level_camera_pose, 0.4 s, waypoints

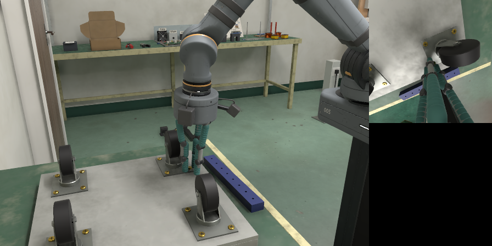R 11 390 715, -6 100 8, -63 -10 77, 19. Base. Camera 1215, -1 36 93, 100 2 0
R503597429494600508437490577019 B500500500

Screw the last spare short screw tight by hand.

R504597431491600500400491497019
